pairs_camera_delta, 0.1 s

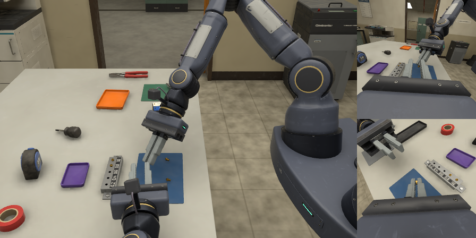R -74 103 813, -41 89 -20, -80 -24 55, 5. L -85 113 714, -10 -52 85, 99 -6 8, 19. Camera 585, 0 -85 -53

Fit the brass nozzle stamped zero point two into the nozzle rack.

R: position x=-5 y=-7 z=-5 rotation rx=-5.5 ry=-6.8 rz=-4.3 grip=-1 | L: position x=+0 y=-1 z=+1
